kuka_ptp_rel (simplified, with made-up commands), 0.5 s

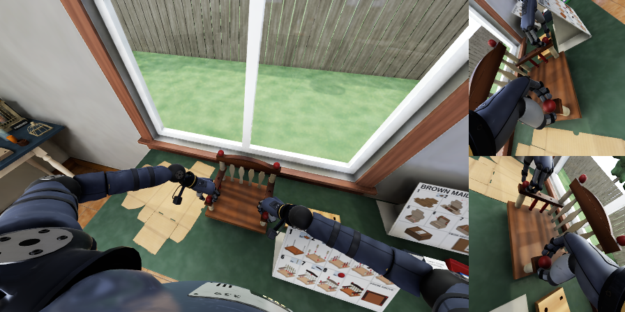R joints 35 38 -79 105 25 -44 28, 411 -51 174, 1 0 -100, 66 75 0, 29, tips 15 24 124, 23 68 125, 7 69 125, -11 43 56, -22 42 51. L joints 38 57 -76 95 91 -36 -54, 422 221 175, 0 1 -100, -28 96 1, 31, tips 15 -23 125, 24 -69 125, 7 -69 125, -10 -41 62, -21 -39 57. Torso joints 929. Base. Head 14 49. Camera 125 19 877, 63 16 -76, 25 -97 0

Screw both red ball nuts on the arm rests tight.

R: PTP_REL {A1 21.67, A2 -2.31, A3 -21.51, A4 -10.44, A5 52.91, A6 12.68, A7 -58.95}
R: GRIP(30.3)
R: SET_index({index_x 0.0, index_y 1.1, index_z 0.5})
R: SET_ring({ring_x 0.2, ring_y -2.5, ring_z 6.9})
R: SET_little({little_x -0.7, little_y -2.0, little_z 5.1})
L: PTP_REL {A1 -23.46, A2 -2.11, A3 23.06, A4 10.80, A5 -51.34, A6 -1.41, A7 63.40}
L: GRIP(30.9)
L: SET_ring({ring_x 0.1, ring_y 0.1, ring_z 2.2})
L: SET_little({little_x -0.3, little_y 0.3, little_z 2.2})
